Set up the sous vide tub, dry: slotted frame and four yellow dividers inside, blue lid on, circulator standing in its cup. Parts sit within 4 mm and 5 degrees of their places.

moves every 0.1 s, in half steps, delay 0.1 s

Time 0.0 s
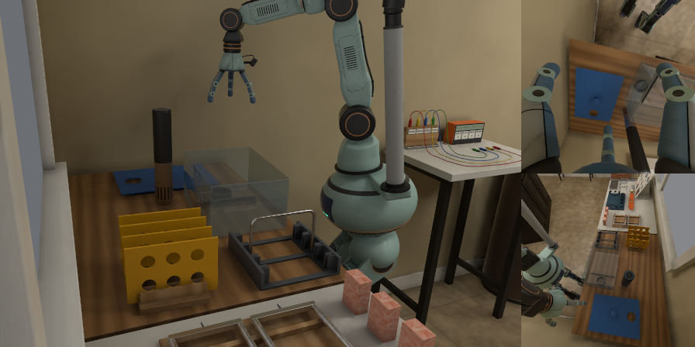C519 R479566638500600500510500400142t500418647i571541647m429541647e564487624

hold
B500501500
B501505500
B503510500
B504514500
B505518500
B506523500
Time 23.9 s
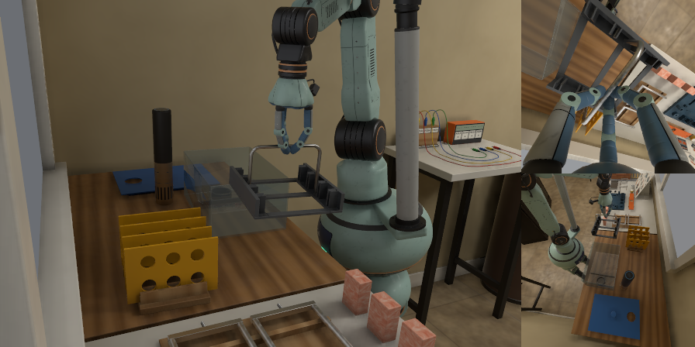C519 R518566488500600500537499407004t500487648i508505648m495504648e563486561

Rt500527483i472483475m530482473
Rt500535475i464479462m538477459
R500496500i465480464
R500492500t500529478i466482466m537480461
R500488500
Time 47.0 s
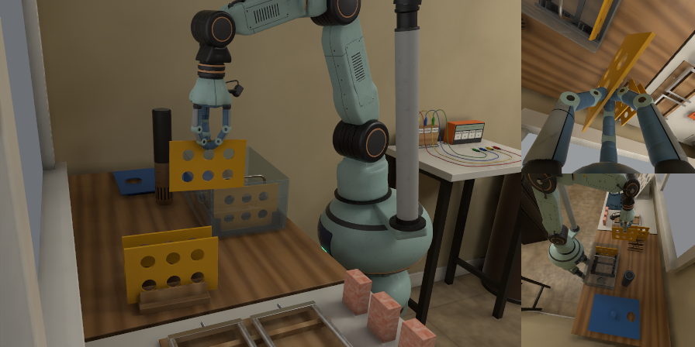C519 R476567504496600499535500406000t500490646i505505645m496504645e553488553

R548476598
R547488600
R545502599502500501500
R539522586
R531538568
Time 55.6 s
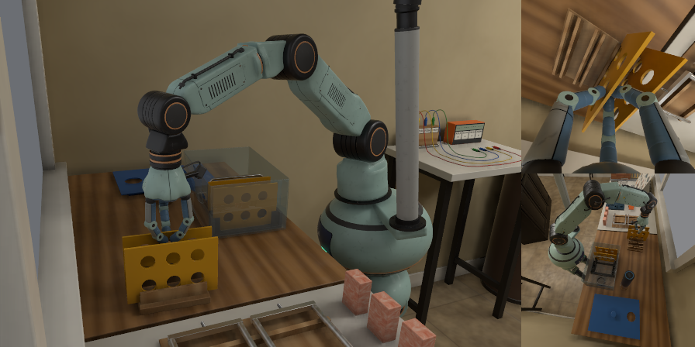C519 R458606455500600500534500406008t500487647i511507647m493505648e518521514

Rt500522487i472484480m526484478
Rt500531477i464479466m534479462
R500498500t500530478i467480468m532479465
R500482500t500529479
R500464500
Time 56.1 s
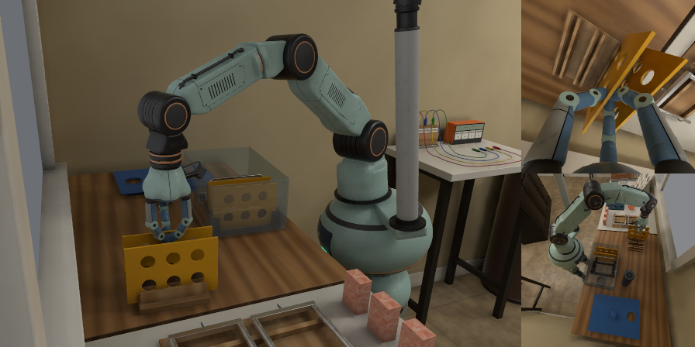C519 R458605455500600500534500406000t500490645i506504644m496504645e518520514

R501442503
R502424507
R504414525
R505414544
R509424565
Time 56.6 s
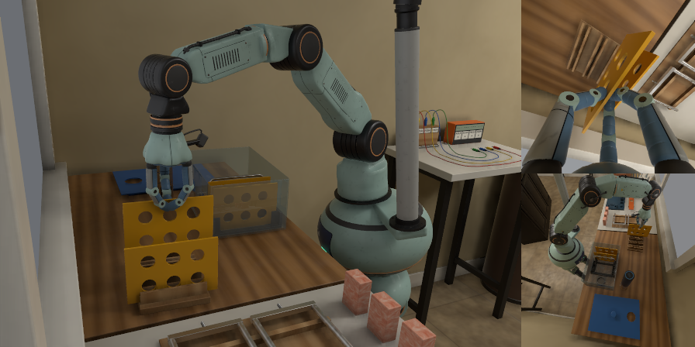C519 R459585460500600500534500406000t500490645i506504644m496504645e522513519

R512436579
R514446590
R518454598
R519462600
R522466599500500500500
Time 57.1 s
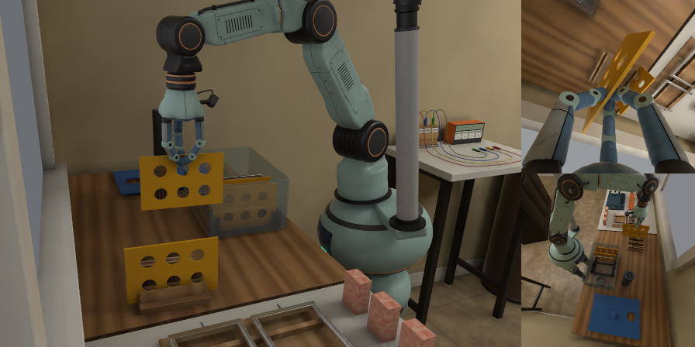C519 R463571484500600500534500406000t500490645i506504644m496504645e533499536

R523468602
R527470603
R529474602499498502500
R530474600499498504500
R532474601501500504500
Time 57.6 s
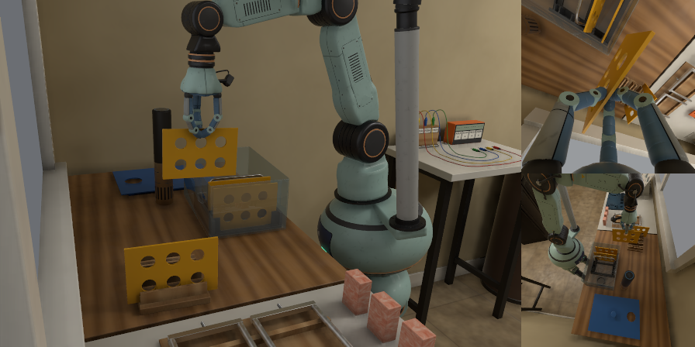C519 R470563512498600498535499406000t500490645i506504644m496504645e549489552

R534478600501500504500
R536482600501498504500
R539486597
R542496596499500502500
R542508590
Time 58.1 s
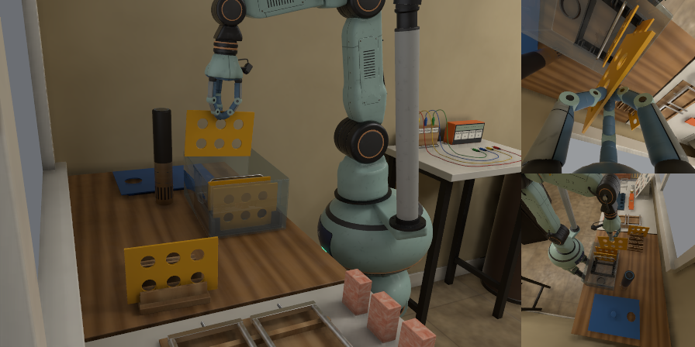C519 R480559539494600496536499407000t500490645i506504644m496504645e569485560

R536530572502500501500
R529552555
R518570534
R510582519
R504586508
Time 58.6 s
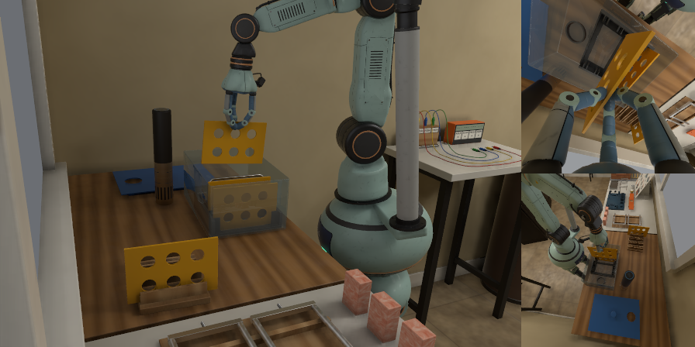C519 R487575552494600497536499407000t500490645i506504644m496504645e574485560

R501582503
R502574501
R500558500
R500536500
R500518500
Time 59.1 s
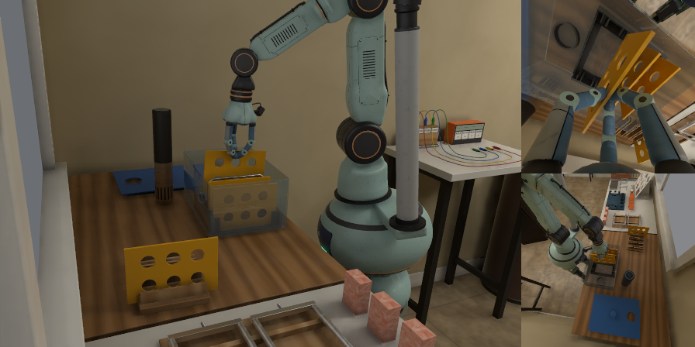C519 R487593553494600497536499407000t500490645i506504644m496504645e566485559

R500506500
hold
hold
R498506506
R496512511501502498500
R497514509
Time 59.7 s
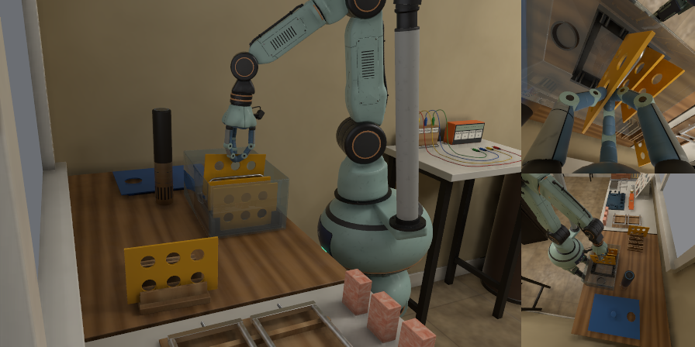C519 R487594553494600497535499407000t500490645i506504644m496504645e564485559

R497512503
R500514500
R501514498
R504512501
R508508503
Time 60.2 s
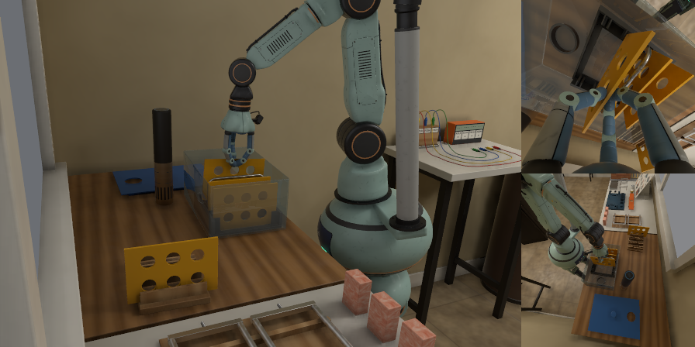C519 R487598554495600497535499406000t500490645i506504644m496504645e562486559

R504510501
R498516499501500498500
R492522497496500492500
R488524498490500486500
R487526500484500486500
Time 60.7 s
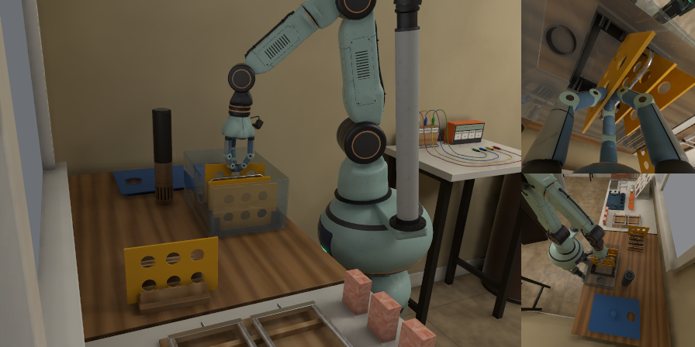C519 R487603554499600495535496406000t500490645i506504644m496504645e555487559

R489524500479498486500
R496520501484498490500
R498516499489500496500
hold
Rm532479465
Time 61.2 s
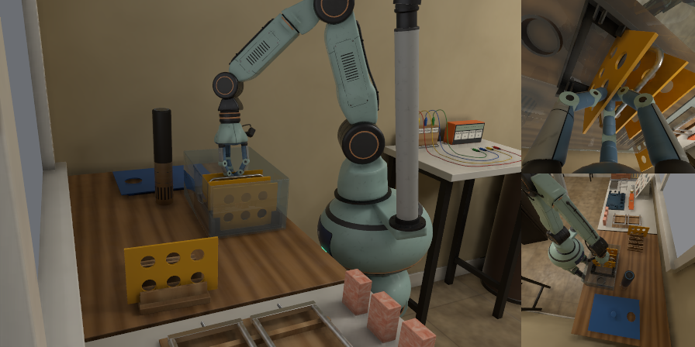C519 R486608554507598482535481408000t500491645i506505644m496505646e547489560

hold
R498504499
Rt500527481i468480469m532479466
Rt500520487i476484479m524484477
Rt500505497i493494495m506494493
Rt500494501i507502501m491502500
Rt500492502i509503502m490503501
R498504499t500492502
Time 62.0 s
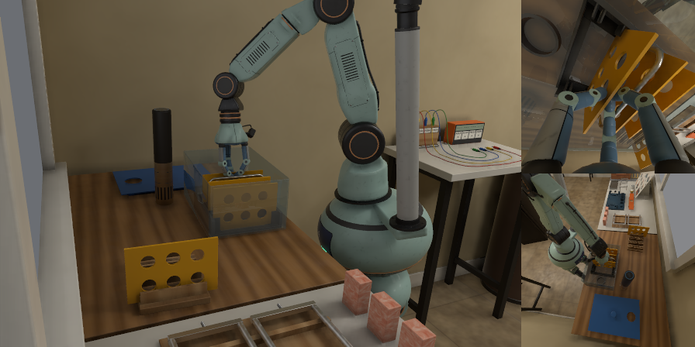C519 R485608554507598482535481408006t500487645i508506644m493506645e547489560

R500502500i506502502m494502502
Rt500499501i502501501
Rt500501500
hold
hold
R499484504501500498500t500501500
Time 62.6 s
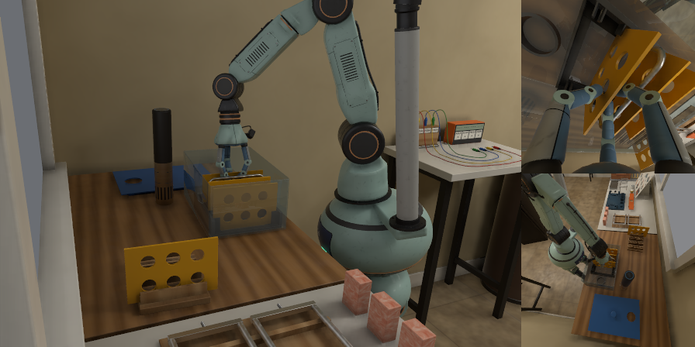C519 R485608554507598482535481408019t500482647i515509647m485508647e547489560

R498466506
R497448501
R498436495t500498500i502501500m498501500
R494436476
R488444455
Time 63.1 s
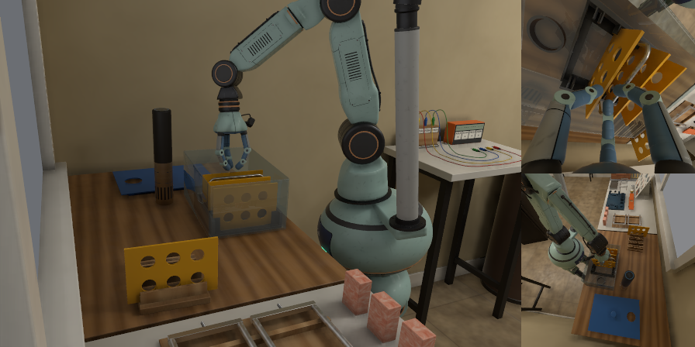C519 R485596553508598482534481408020t500482647i516509647m484509647e554487559

R484460433502500501500t500499500
R482472415504500501500
R481486404504500501500
R480494397503500503500
R478500396503500503500
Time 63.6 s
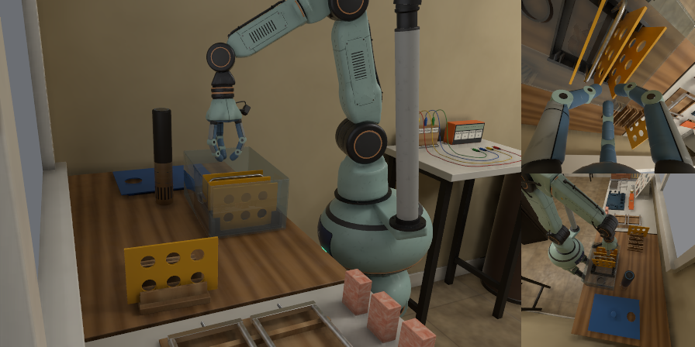C519 R480587532507599486535485407023t500481647i517510647m483509647e552488557

R479504399504500501500
R478508396504502501500
R478510396503502503500
R480512397503500503500
R481512400503500503500
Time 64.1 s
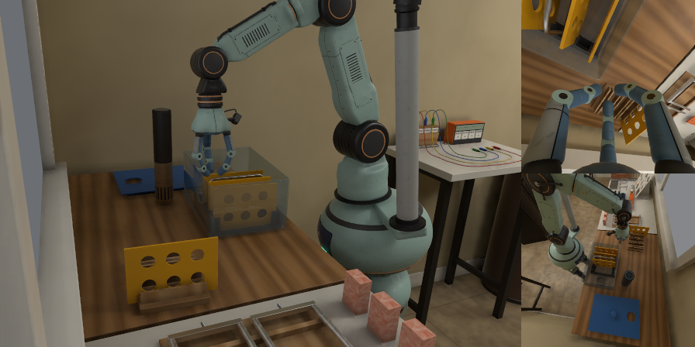C519 R474589504505599491534490407023t500481647i517510647m483509647e540493547

R480514397503500503500
R480514397503500503500
R481514400504500501500
R481514400504500501500
R481514400503500503500
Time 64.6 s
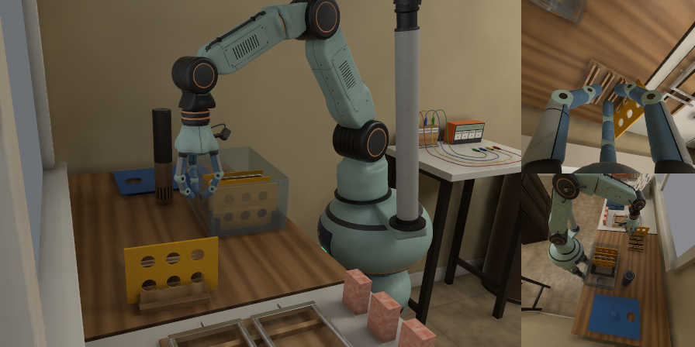C519 R469593476503600496535495406023t500481647i517510647m483509647e529503530

R482514398503500503500
R483516400503500503500
R482518402503500503500
R486518421
R489516441
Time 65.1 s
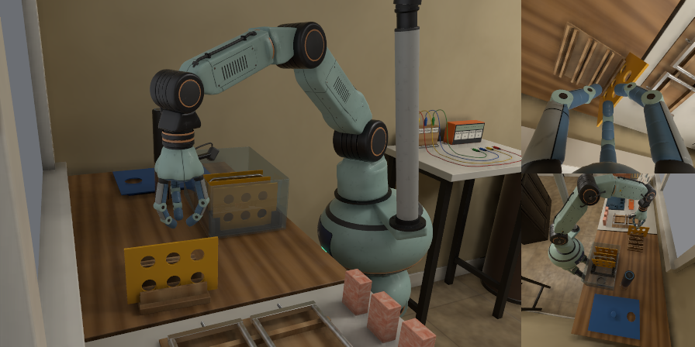C519 R464597450501600500534500406023t500481647i517510647m483510647e521520511

R493510468499500502500
R497504486
hold
R500500500500500500500
hold
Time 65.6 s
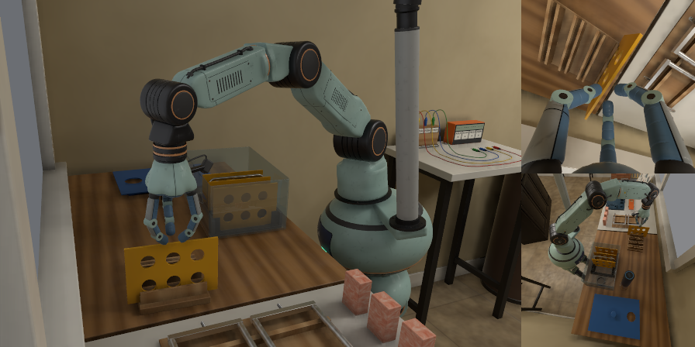C519 R462599443500600500534500406023t500481647i517510647m483510647e520524508

hold
R500512500
R500524500t500506500i495497500m505497500
R500530500
R500530500t500506500i495497500m506497500
R498520499t500506500i495497500m506497500
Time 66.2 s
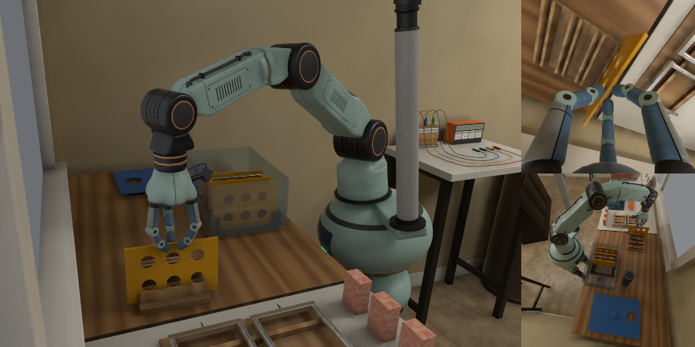C519 R462605443500600500534500406012t500486647i513507647m487507647e519525507

R499510502t500505500i495497500m506497500
R499504502t500500499i495497499m502499499
Ri494496499m500499499
Rt500502499i496497499m502498499
Rt500516493i486491490m517489490
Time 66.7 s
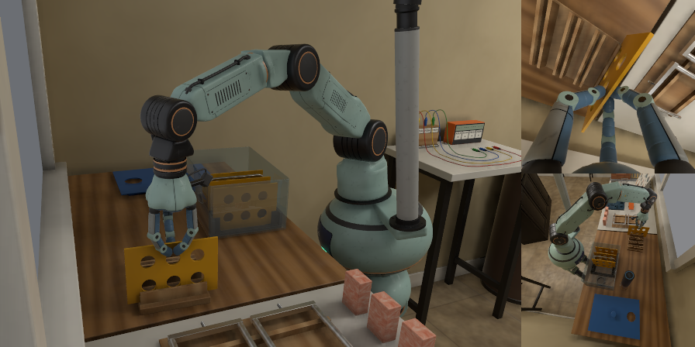C519 R462606443500600500534500406006t500487647i507505647m491506647e519526507

Rt500527484i474484477m530482476
Rt500533476i466479464m536478464
Rt500532477i467479466m533478466
Rt500531478i467479465m534479465
R500496500
R500482500
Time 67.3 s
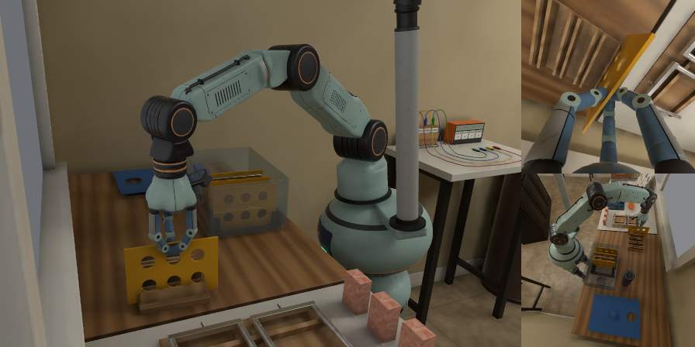C519 R462606443500600500534500406000t500491646i505505646m495505646e519526507

R500464500
R501444503
R502428507
R506420524
R508418543
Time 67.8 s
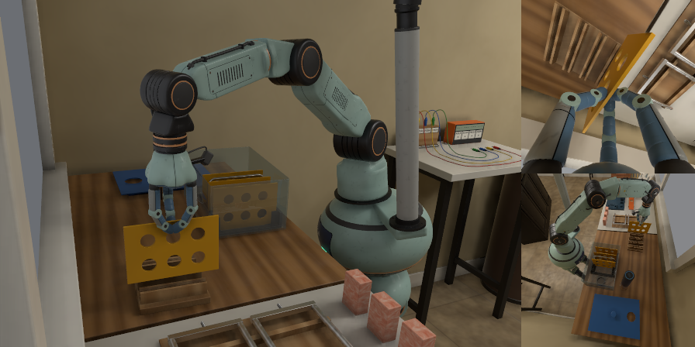C519 R463590445500600500534500406000t500491646i505505646m495505646e521521510

R510426565
R514436579499500502500
R515446588
R515454593
R516460597500500500500
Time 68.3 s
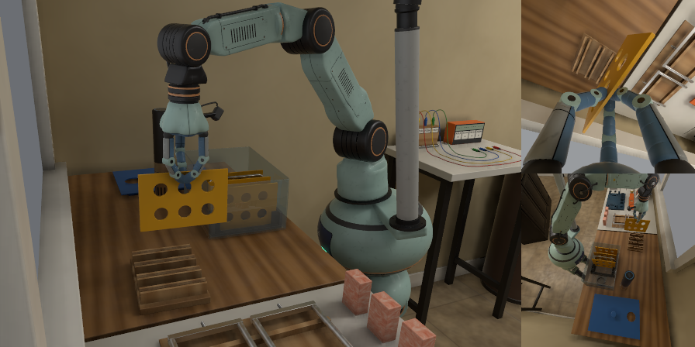C519 R466574467499600499534500406000t500491646i505505646m495505646e530503527

R515464599
R517468600499500502500
R517472600
R518474602
R517476602502500501500
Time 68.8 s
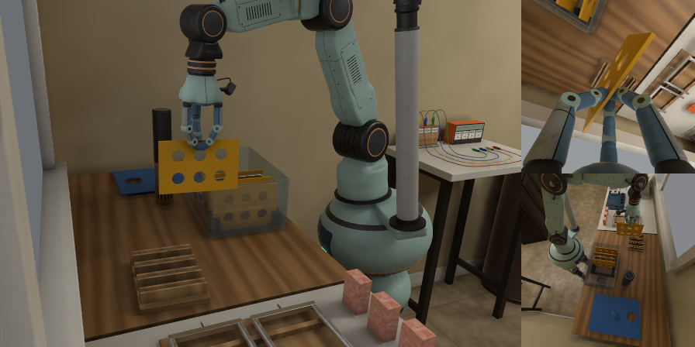C519 R471566494497600498534499406000t500491646i505505646m495505646e543492546

R517478602
R516480604
R517484602501500503500
R517486602
R517488602
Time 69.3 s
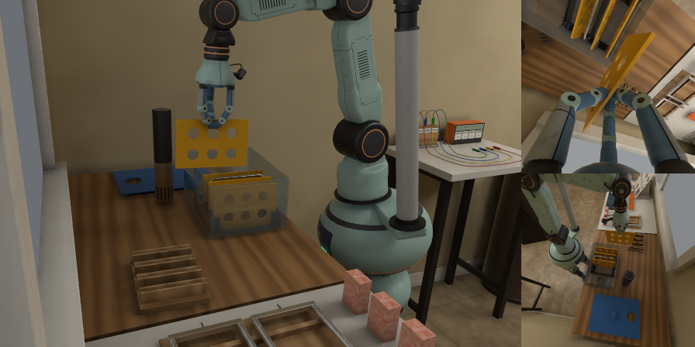C519 R475561522495600497535499406000t500491646i505505646m495505646e558486558

R518490604500500500500
R518496604
R516502604501500503500
R515512601
R514522597
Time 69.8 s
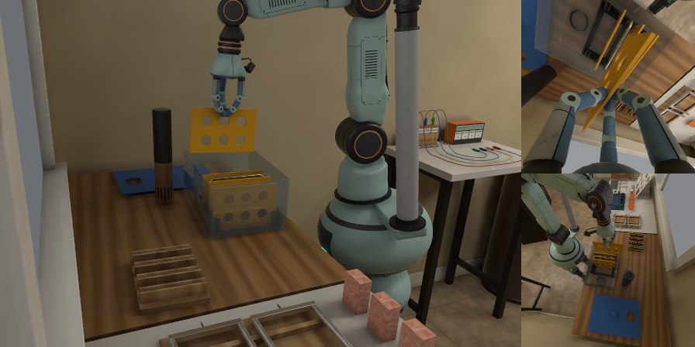C519 R480561551494600496535499406000t500491646i505505646m495505646e570485560

R511538581
R507554562
R505568540
R501578520
R501584509
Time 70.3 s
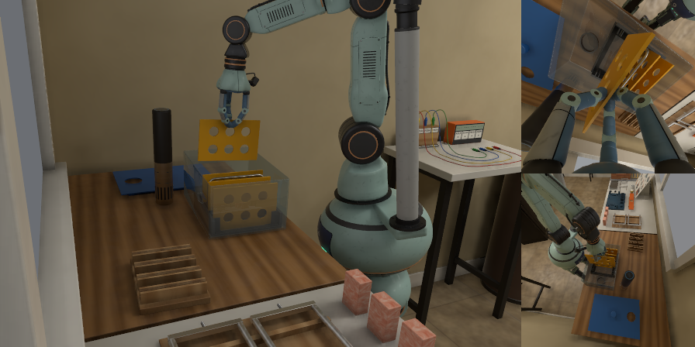C519 R483576565495600497535499406000t500491646i505505646m495505646e568485558

R501580503
R500568500
R498554499
R500534500
R500516500
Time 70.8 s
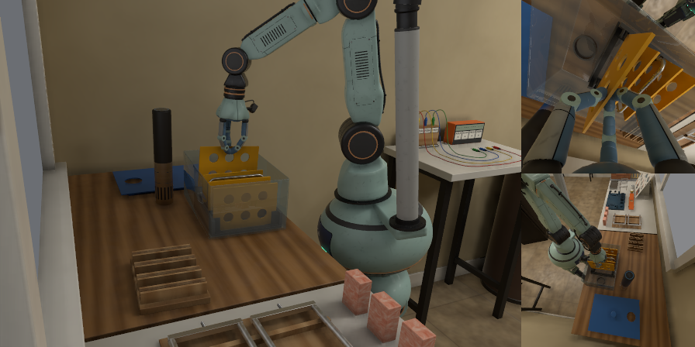C519 R483593566495600497535499406000t500491646i505505646m495505646e561486559

R500504500
hold
hold
R501506503501500503500
R503512503
R501516503502500501500
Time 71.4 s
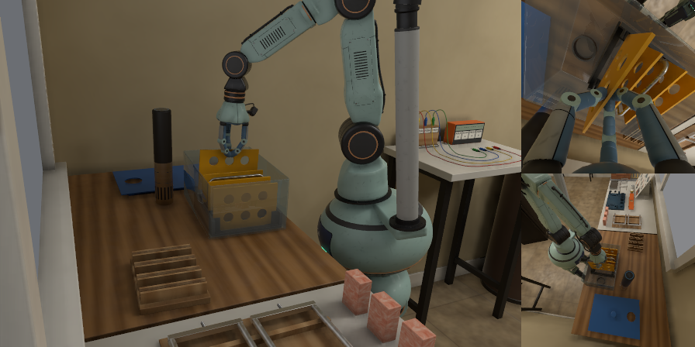C519 R483595566493600498535500406000t500491646i505505646m495505646e561486559

R502518501
R504514501
R508508503
R504512501
R498518499501500496500
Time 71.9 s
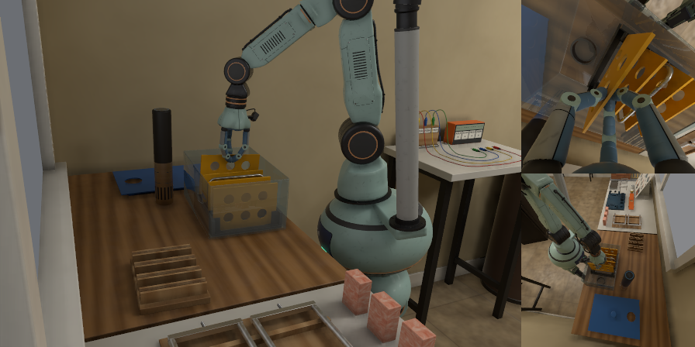C519 R484598567493600498535501406000t500491646i505505646m495505646e559486559

R492522497503500492500
R489524496503500492500
R491526497502500494500
R492524497502500494500
R494520498
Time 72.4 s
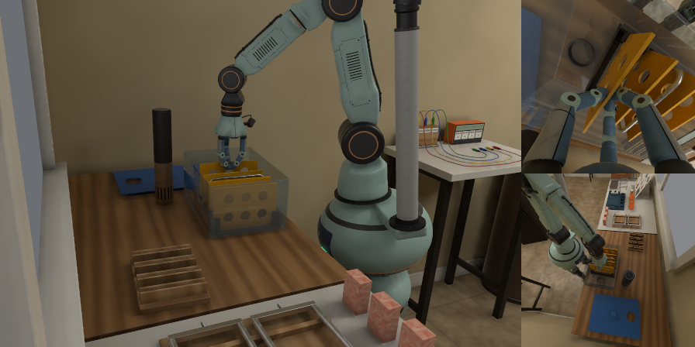C519 R482605566499600500535501406000t500491646i505505646m495505646e550488560

R498516499
hold
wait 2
R500502500t500516490i481488485m519487485
Rt500499500i499500500m501500500
Rt500498500i502501500m498501500
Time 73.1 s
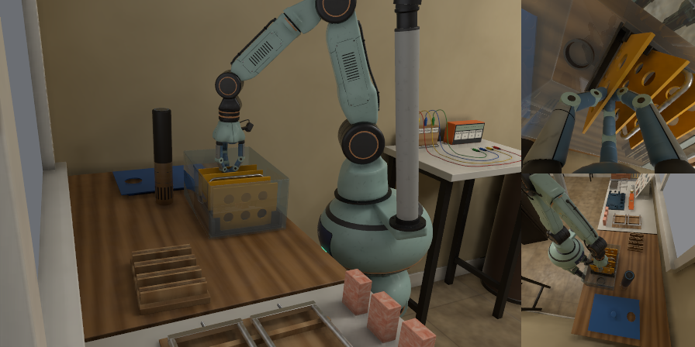C519 R482607566500600501535501406000t500490646i505505646m495505646e548489560

Rt500497500i503502500m497502500
Rt500494500i506503500m493503500
Rt500493500i506502500m493502500
Rt500496500i506501500
Rt500499500
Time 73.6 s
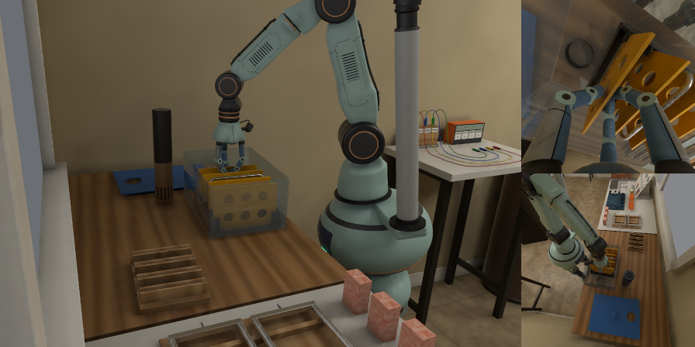C519 R482608566500600501535501406015t500482646i512508646m488508646e548489560

Rt500501500m498500500
hold
Rt500501500
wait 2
R501500496
R503500492
R503500491
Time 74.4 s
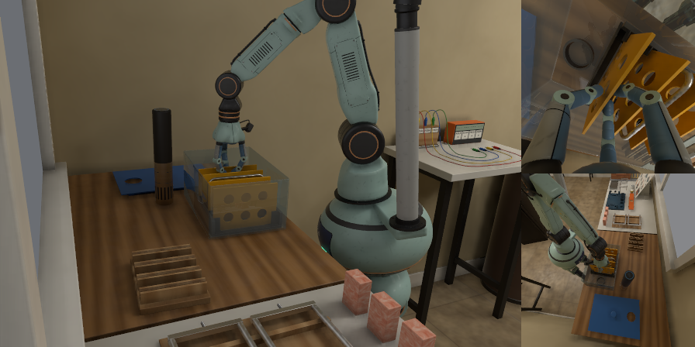C519 R482608565500600501535501406018t500483646i514508646m486508646e549489559

R503500492
R503500492
R502500494
R501500496
hold
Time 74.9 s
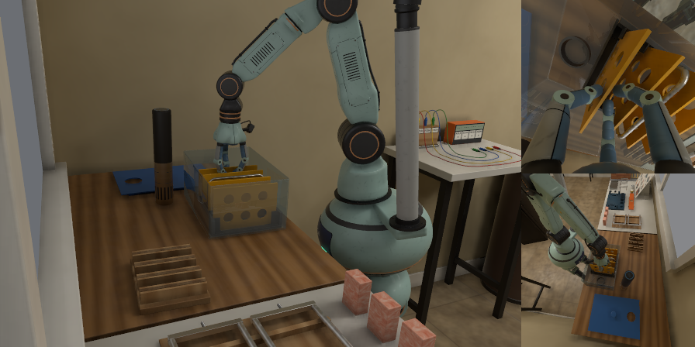C519 R482608563500600501535501406018t500482647i514508646m486508646e549489559

hold
hold
R501500496t500502499
R503500492t500503499
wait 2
Rt500506498
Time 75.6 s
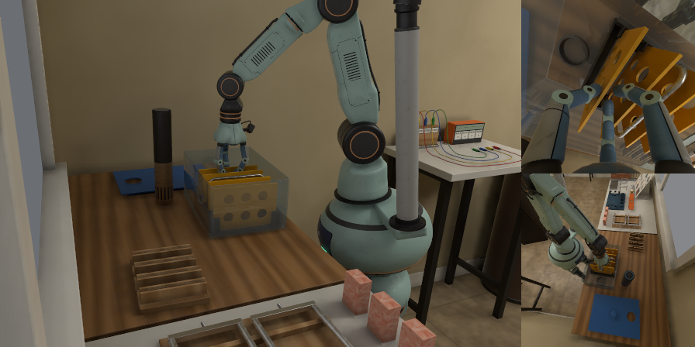C519 R483608563500600501535501406020t500480648i514508646m486508646e549488559

hold
R501502496t500507498
R502502494t500508498
R505502493
R505502491t500509497
R503502491
R503502492t500509496
Rt500509496
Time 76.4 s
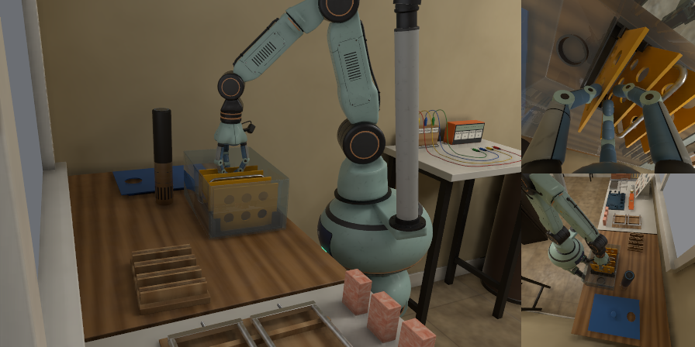C519 R483608561500600501535501406019t500481648i514508646m486508646e550488559

Rt500509496
hold
hold
R499500504
R497500509
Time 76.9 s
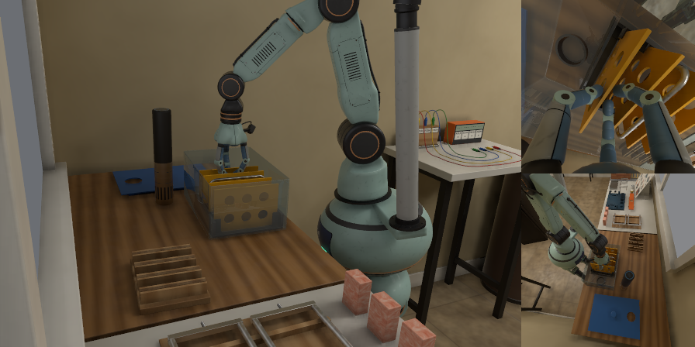C519 R483608561500600501535501406017t500483647i514508646m486508646e550488559

R495500515
R493500519t500504498
R493500519t500500499
R495500515t500499500
R496500511t500496502
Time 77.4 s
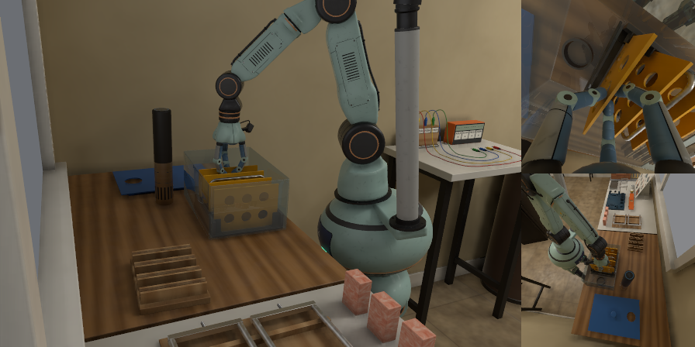C519 R482608565500600500535500406015t500489644i514510646m485511646e548489560

R496500511t500495502i500497500m500497500
Rt500495502m500496500
Ri500496500m500495500
Ri501495500
Rm500495500
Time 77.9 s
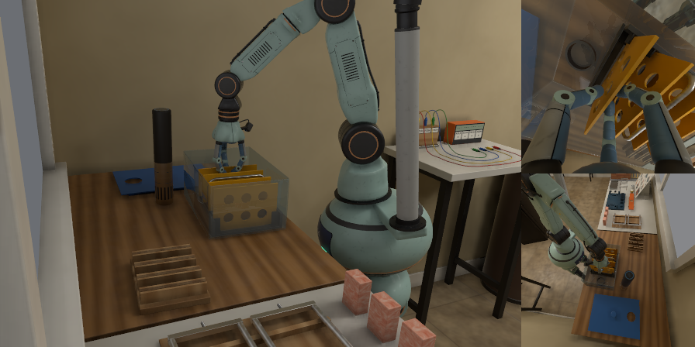C519 R481608567500600501535500406019t500483646i515510647m485510647e548489560

hold
Rm500496499
hold
Ri500497499
hold
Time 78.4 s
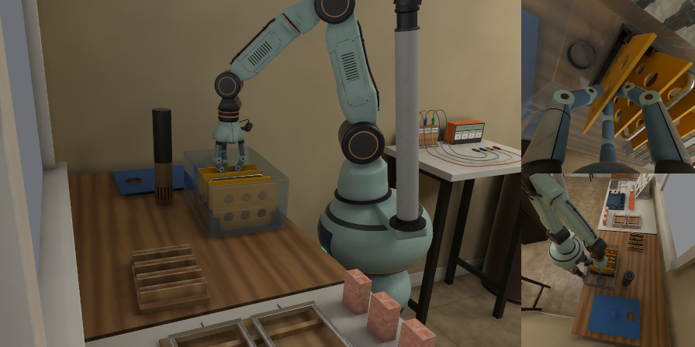C519 R481608567500600501535501406018t500483646i515508647m486508647e548489560

Rm499498499
hold
Ri500499500
hold
Rm500499500
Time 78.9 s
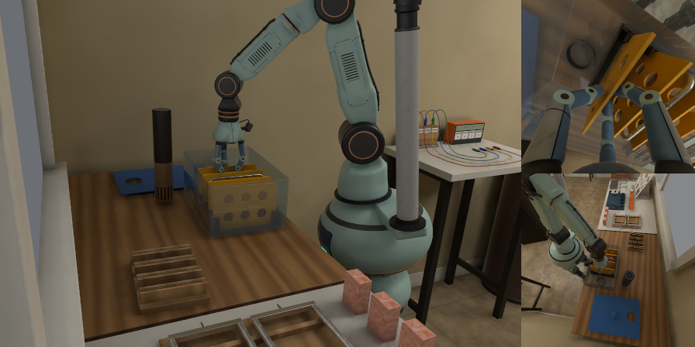C519 R481608567500600501535501406017t500483646i515507646m485507646e548489560

hold
Ri500500499
R502500494i500501500m500500501
R504500489
R504486489m500501500
R503468492t500496500i503503500m497503499
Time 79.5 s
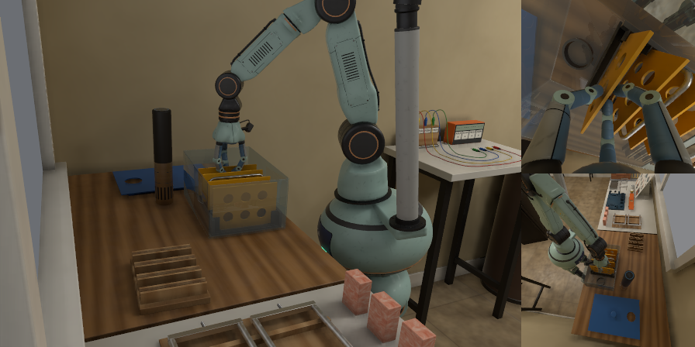C519 R482607565500600501535501406018t500483646i515508646m485507647e549489560

R501444498500506500500t500484500i513508500m487509499
R499424504500516500500t500483500i515509500m485510500
R497418509500536500500t500487500
R493426514500558500500
R487438525501574498500
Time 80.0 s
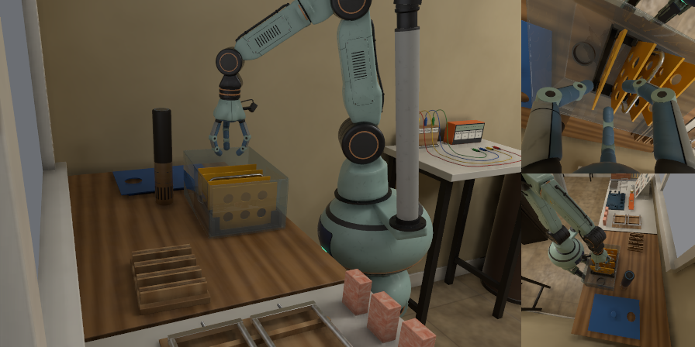C519 R481588567500600501508501400052t500466646i529517647m471517646e559486559

R481452534499582497500m499500500
R477468541498584499500
R472480547500586500500
R469492550500584500500
R465500551500586500500
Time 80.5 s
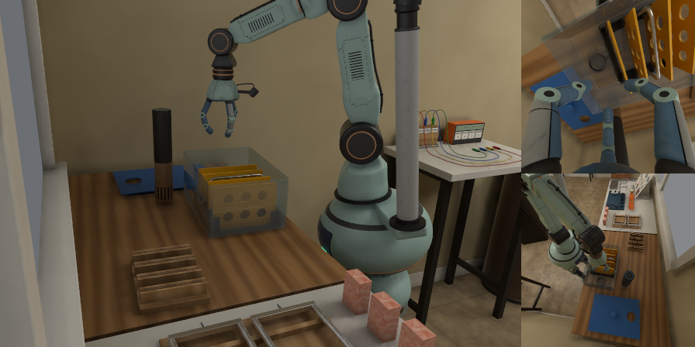C519 R475580578501600500435500424054t500465646i530517647m470517646e554487560

R463508548502586501500
R464514547502586501500
R464518547500586500500
R462520546500586500500
R461522543500586500500
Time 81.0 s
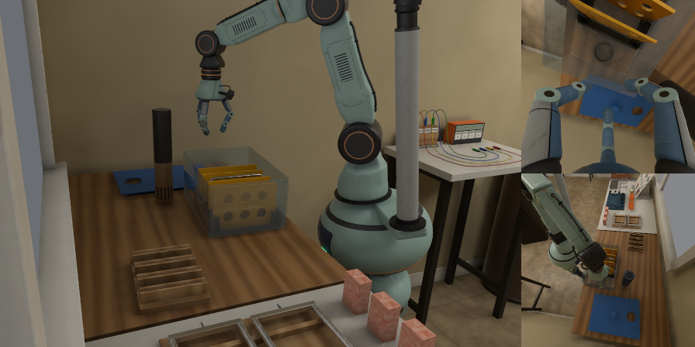C519 R465583591501600500400501494054t500465646i530517647m470517646e542491565

R462522541502586501500
R460524541502586501500
R460524539501584503500
R459526538499586502500
R457528536500586500500
